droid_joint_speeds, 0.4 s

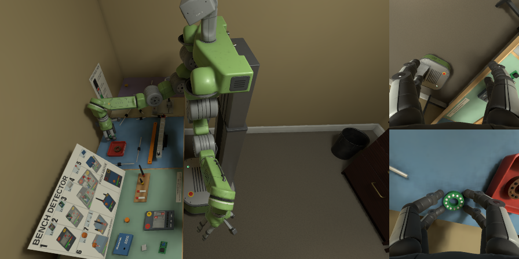R joints -13 28 33 39 137 125 48, 617 -69 15, 0 0 -100, -21 98 0, 37, tips 19 -27 146, 18 26 146, -18 27 146, -18 -27 146. L joints 93 -37 96 57 113 156 -132, 63 550 103, 0 0 -100, 88 47 0, 126, tips 18 74 147, 18 -74 147, -18 -74 147, -18 74 147. Torso joints 661. Base. Camera 171 799 974, -6 -66 -74, -99 11 -1

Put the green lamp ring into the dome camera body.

[0.00, 0.00, 0.00, 0.00, 0.00, 0.00, 0.00, 0.90, -0.001, 0.023, 0.000, 0.000, -0.025, 0.000, 0.000, -0.024, 0.000, 0.000, 0.023, 0.000, 0.00, 0.00, 0.00, 0.00, 0.00, 0.00, 0.00, 0.00, 0.000, 0.000, 0.000, 0.000, 0.000, 0.000, 0.000, 0.000, 0.000, 0.000, 0.000, 0.000, 0.000, 0.000, 0.000, 0.000]
